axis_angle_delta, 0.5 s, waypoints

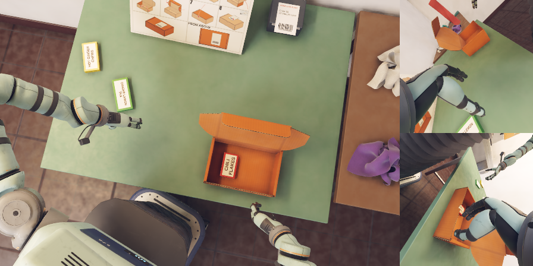R 346 -288 922, 45 0 -89, 1 100 0, 34, tips 13 16 104, 18 62 106, 4 63 105. L 355 232 913, 1 0 -100, -57 82 -1, 76, tips 13 5 105, 18 -83 105, 3 -83 105. Base. Camera 265 -107 2160, 15 9 -98, 51 -86 0

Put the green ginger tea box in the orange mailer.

right position: 0.1 0.0 0.0; rotation: 0.74 0.66 -0.13 0.1; gripper: 3.4; thumb: 0.0 0.0 0.0; index: 0.0 0.0 0.0; middle: 0.0 0.0 0.0
left position: 10.4 10.0 -1.2; rotation: 0.04 0.06 1.00 5.9; gripper: 7.5; index: 0.0 0.0 0.0; middle: 0.0 0.0 0.0
base: 0.0 0.0 0.0
